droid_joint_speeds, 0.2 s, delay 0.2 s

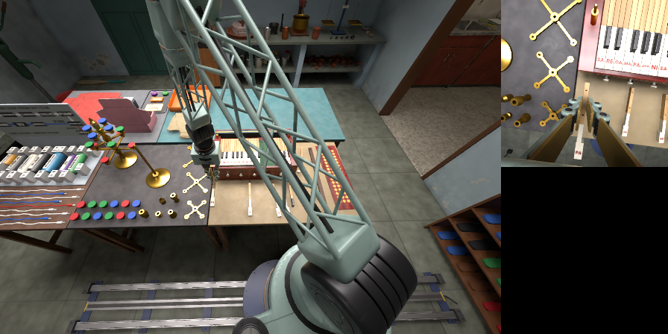R joints -21 53 122 0 5 36, 624 225 163, 1 0 -100, -26 -96 0, 11. Torso joints 341. Base. Camera 50 190 1000, 56 -17 -81, -28 -96 0

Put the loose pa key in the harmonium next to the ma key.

[0.34, -0.04, -0.10, -0.02, 0.15, -0.32, 1.00, 0.000, 0.000, 0.000, 0.00]
